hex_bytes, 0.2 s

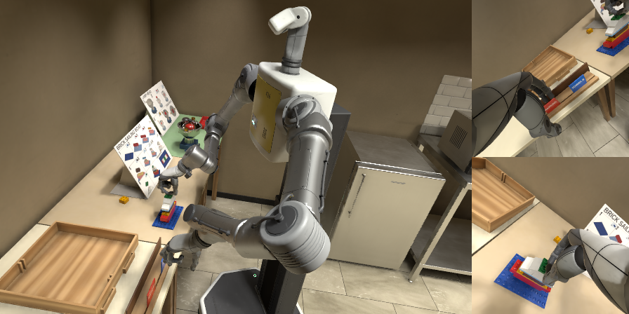R -205 825 1103, 0 100 0, -99 0 15, 0, tips 19 43 120, 20 57 121, 7 47 78, -11 43 70. L -85 789 697, 0 100 0, 98 0 -22, 58, tips 12 -14 134, 25 -87 136, 6 -88 135, -11 -44 71. Base. Camera 951, 5 48 88, 99 -11 0

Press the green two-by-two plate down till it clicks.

7F38017C2800800800FFF8038127FF80F7EF7FF8018017F48008017EB7FF7FC80280080080071A800800800800800800800800800800800800800800800
